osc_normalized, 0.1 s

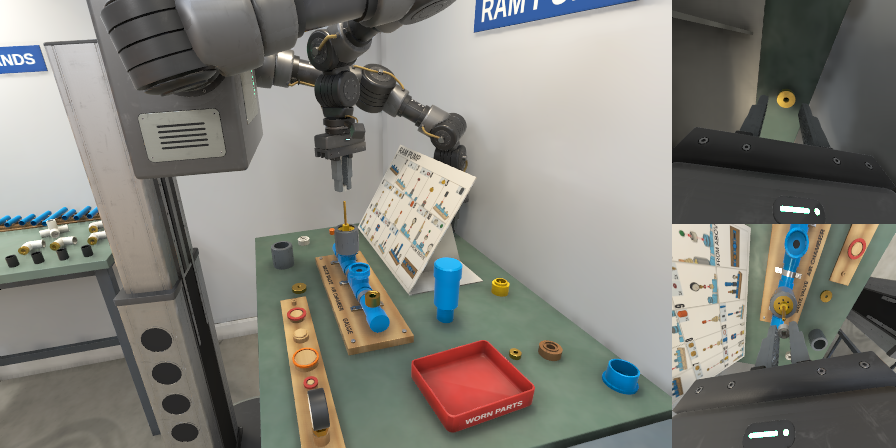R 309 55 246, 0 0 -100, -84 -54 0, 15. L 636 230 39, 0 0 -100, 100 10 0, 44. Base. Camera 216 -767 491, 8 92 -38, 99 -11 -6

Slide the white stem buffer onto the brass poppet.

[0.007, -0.008, -0.038, 0.000, 0.000, 0.000, 0.78, 0.000, 0.000, 0.000, 0.000, 0.000, 0.000, 0.21, 0.000, 0.000, 0.000]
